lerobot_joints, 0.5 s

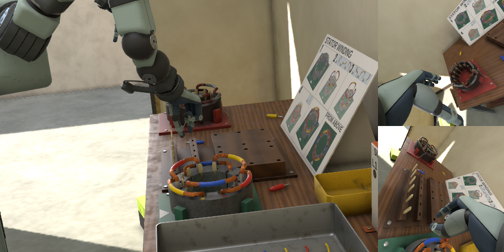R joints 142 25 -36 132 -42 7 -75, 378 -307 152, 1 2 -100, 86 51 2, 8, tips 12 25 104, 13 54 106, 5 37 62, -8 34 55. L joints 168 -12 -20 139 -23 4 -6, 424 234 298, 1 0 -100, -100 0 -1, 81, tips 13 10 103, 18 -89 104, 3 -89 105, -11 -90 102. Torso joints 782. Base. Camera -48 -1507 574, 32 89 -31, 92 -37 -10
{"right_j1.pos": 141.7, "right_j2.pos": 25.4, "right_j3.pos": -36.3, "right_j4.pos": 132.1, "right_j5.pos": -42.3, "right_j6.pos": 7.1, "right_j7.pos": -74.8, "right_grip.pos": 10, "right_thumb_x.pos": 12.3, "right_thumb_y.pos": 24.6, "right_thumb_z.pos": 104.4, "right_index_x.pos": 12.6, "right_index_y.pos": 53.9, "right_index_z.pos": 105.7, "right_middle_x.pos": 4.9, "right_middle_y.pos": 36.9, "right_middle_z.pos": 61.9, "right_ring_x.pos": -8.3, "right_ring_y.pos": 33.7, "right_ring_z.pos": 55.2, "left_j1.pos": 168.4, "left_j2.pos": -12.4, "left_j3.pos": -20.4, "left_j4.pos": 138.5, "left_j5.pos": -23.4, "left_j6.pos": 4.1, "left_j7.pos": -6.5, "left_grip.pos": 100, "left_thumb_x.pos": 12.6, "left_thumb_y.pos": 10.3, "left_thumb_z.pos": 103.3, "left_index_x.pos": 17.7, "left_index_y.pos": -89.0, "left_index_z.pos": 104.3, "left_middle_x.pos": 3.3, "left_middle_y.pos": -89.5, "left_middle_z.pos": 105.3, "left_ring_x.pos": -10.5, "left_ring_y.pos": -90.1, "left_ring_z.pos": 102.1, "t1.pos": 782.3, "forward.pos": 0.0, "left.pos": 0.0, "turn_left.pos": 0.0}

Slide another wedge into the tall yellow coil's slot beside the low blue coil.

{"right_j1.pos": 130.1, "right_j2.pos": 22.0, "right_j3.pos": -27.5, "right_j4.pos": 123.3, "right_j5.pos": -44.3, "right_j6.pos": -11.7, "right_j7.pos": -98.3, "right_grip.pos": 11, "right_thumb_x.pos": 12.3, "right_thumb_y.pos": 24.4, "right_thumb_z.pos": 104.4, "right_index_x.pos": 12.4, "right_index_y.pos": 53.6, "right_index_z.pos": 105.8, "right_middle_x.pos": 4.7, "right_middle_y.pos": 36.5, "right_middle_z.pos": 61.3, "right_ring_x.pos": -8.3, "right_ring_y.pos": 33.8, "right_ring_z.pos": 55.3, "left_j1.pos": 168.6, "left_j2.pos": -12.6, "left_j3.pos": -20.3, "left_j4.pos": 138.6, "left_j5.pos": -23.3, "left_j6.pos": 4.1, "left_j7.pos": -6.4, "left_grip.pos": 100, "left_thumb_x.pos": 12.6, "left_thumb_y.pos": 10.3, "left_thumb_z.pos": 103.3, "left_index_x.pos": 17.7, "left_index_y.pos": -89.0, "left_index_z.pos": 104.3, "left_middle_x.pos": 3.3, "left_middle_y.pos": -89.5, "left_middle_z.pos": 105.3, "left_ring_x.pos": -10.5, "left_ring_y.pos": -90.1, "left_ring_z.pos": 102.1, "t1.pos": 782.3, "forward.pos": 0.0, "left.pos": 0.0, "turn_left.pos": 0.0}
